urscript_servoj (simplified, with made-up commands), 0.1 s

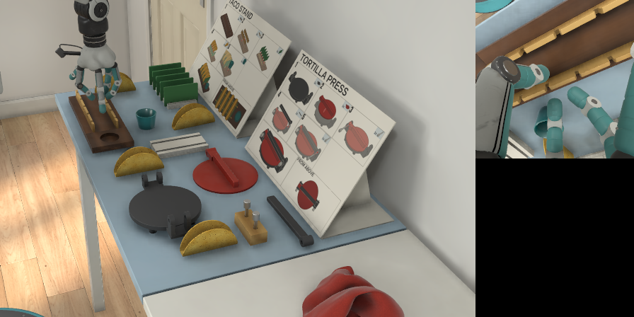R joints -6 36 120 2 22 15, 501 54 89, 2 2 -100, 98 -19 2, 30, tips 0 -23 146, 112 -37 130, 14 18 146, -13 18 146, -109 -35 133. Torso joints 827. Base. Camera -405 -1448 921, 59 62 -51, 73 -68 3
servoj([-0.1108, 0.6337, 2.0957, 0.0390, 0.3894, 0.2701])
rq_move(207)
set_thumb([0.000, -0.023, 0.146])
set_index([0.112, -0.037, 0.130])
set_middle([0.014, 0.018, 0.146])
set_ring([-0.013, 0.018, 0.146])
set_little([-0.109, -0.035, 0.133])
set_torso([0.827])
set_base([0.000, 0.000, 0.0000])

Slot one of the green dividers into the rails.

servoj([-0.0725, 0.6946, 1.9335, 0.0403, 0.4891, -0.0985])
set_index([0.113, -0.037, 0.129])
set_middle([0.014, 0.019, 0.146])
set_ring([-0.014, 0.019, 0.146])
set_little([-0.113, -0.036, 0.129])
set_base([0.000, 0.000, 0.0001])
